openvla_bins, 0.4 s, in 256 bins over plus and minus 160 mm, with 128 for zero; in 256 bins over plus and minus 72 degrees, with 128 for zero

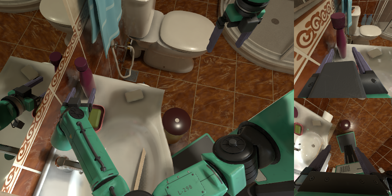R 224 -151 644, -6 42 90, 97 -18 15, 80. L -229 -24 807, -2 -56 83, 100 3 4, 60. Camera 876, 6 -42 -91

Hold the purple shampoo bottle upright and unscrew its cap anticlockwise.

128 128 127 128 131 134 255 126 127 130 130 128 129 191
